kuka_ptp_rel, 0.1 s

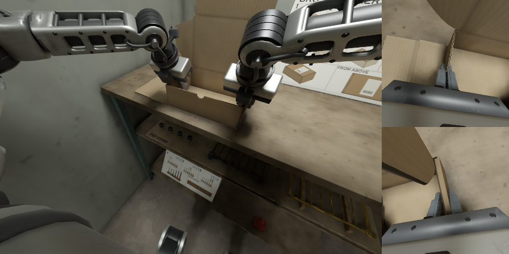R joints 117 12 -109 99 -97 75 -81, 491 -4 42, 51 -6 -86, -18 -98 -4, 20. L joints 109 52 -103 107 -101 67 -132, 531 212 34, 51 -8 -86, -17 -98 -1, 2. Torso joints 243. Base. Head 20 45. Camera 115 28 279, 67 24 -70, 34 -94 0

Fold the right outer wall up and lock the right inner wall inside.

R: PTP_REL {A1 -0.73, A2 -0.20, A3 -0.50, A4 -0.18, A5 -0.65, A6 -0.50, A7 0.30}
R: GRIP(11.4)
L: PTP_REL {A1 -0.17, A2 -0.17, A3 -0.01, A4 -0.37, A5 0.07, A6 -0.09, A7 -0.20}
L: GRIP(32.5)
